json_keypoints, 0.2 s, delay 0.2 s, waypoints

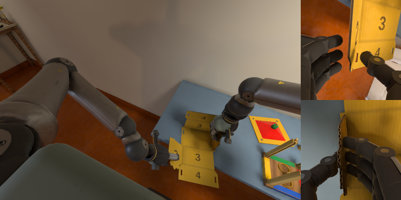R 523 -127 92, 1 -1 -100, -24 97 -1, 0, tips 0 -17 143, 23 -3 145, 0 -3 145, -23 -3 145. L 332 36 68, 34 -46 -82, 20 -82 54, 24, tips 0 23 145, 23 -21 147, 0 -19 147, -23 -20 147. Base. Camera 122 33 703, 58 27 -77, 43 -90 0
{"right": {"points": [521.1, -125.3, 212.4, 525.0, -136.3, 92.5, 520.2, -116.9, 92.3], "thumb": [0.0, -17.1, 142.9], "index": [23.0, -2.9, 144.8], "middle": [0.0, -2.8, 144.9], "ring": [-23.0, -2.7, 144.7]}, "left": {"points": [290.6, 91.2, 166.1, 336.4, 18.1, 79.8, 327.5, 54.4, 55.7], "thumb": [0.0, 22.8, 144.7], "index": [23.0, -20.6, 146.6], "middle": [0.0, -19.4, 146.9], "ring": [-23.0, -20.3, 146.6]}, "base": [0.0, 0.0, 0.000]}

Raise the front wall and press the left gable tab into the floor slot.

{"right": {"points": [520.1, -126.5, 202.3, 523.2, -137.1, 82.4, 518.3, -117.7, 82.2], "thumb": [0.0, 9.5, 129.4], "index": [23.0, -16.8, 137.8], "middle": [0.0, -15.7, 137.9], "ring": [-23.0, -16.0, 137.3]}, "left": {"points": [286.0, 69.4, 146.0, 338.6, 5.3, 57.9, 332.7, 29.9, 41.6], "thumb": [0.0, 16.7, 144.7], "index": [23.0, -12.8, 146.7], "middle": [0.0, -10.1, 147.0], "ring": [-23.0, -12.6, 146.6]}, "base": [0.1, 0.4, 0.000]}
